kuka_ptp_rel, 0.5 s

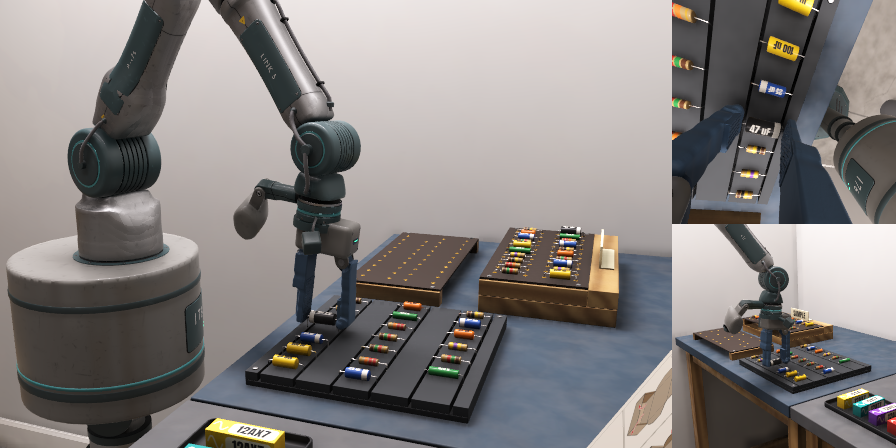R joints 39 29 115 -3 43 -103, 380 -293 27, -12 5 -99, -91 39 13, 50. Torso joints 161. Camera 392 -1283 394, 3 97 -23, 100 -3 -1

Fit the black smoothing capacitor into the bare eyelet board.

PTP_REL {A1 -5.49, A2 -3.99, A3 -0.90, A4 4.98, A5 5.45, A6 21.79}
GRIP(43.0)
